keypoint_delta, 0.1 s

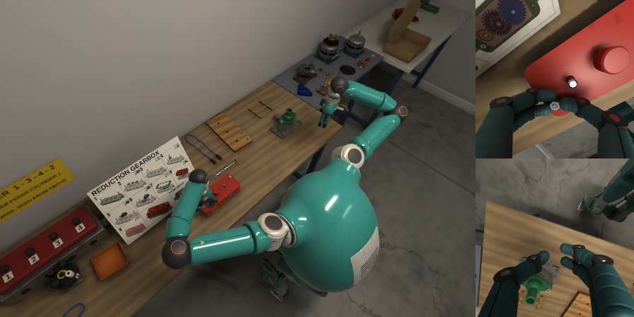R 443 991 946, -2 100 1, -42 0 -91, 16, tips 0 -17 146, 12 16 147, -12 16 146. L -128 1128 554, 1 100 0, 99 -1 14, 7, tips 0 15 130, 12 -7 131, -12 -12 131. Base. Camera 1195, 2 81 59, 100 -2 0

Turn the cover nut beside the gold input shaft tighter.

R500500500502500504498500496t500500500i500500500m500501500 L500500500494500499507500501t500486492i500508494m500512494 B500500500
